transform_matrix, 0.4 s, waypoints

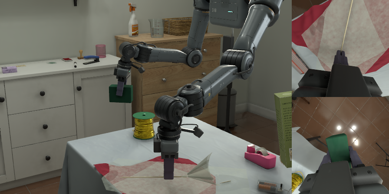R 482 -260 845, 15 -9 -98, -49 -87 0, 52. L 562 514 790, 0 0 -100, -35 -94 0, 2. Base. Camera 978 1461 1333, -33 -90 -28, -94 34 -1
right matrix: 0.856 -0.494 0.154 0.482 -0.486 -0.870 -0.088 -0.260 0.178 0.001 -0.984 0.845; gripper: 0.052
left matrix: 0.935 -0.354 0.002 0.562 -0.354 -0.935 -0.003 0.514 0.003 0.002 -1.000 0.790; gripper: 0.002
base: 0.000 0.000 0.000

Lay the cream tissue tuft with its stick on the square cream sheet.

right matrix: 0.853 -0.499 0.153 0.482 -0.491 -0.867 -0.088 -0.260 0.177 0.000 -0.984 0.845; gripper: 0.050
left matrix: 0.933 -0.361 0.002 0.562 -0.361 -0.933 -0.006 0.512 0.003 0.005 -1.000 0.789; gripper: 0.000
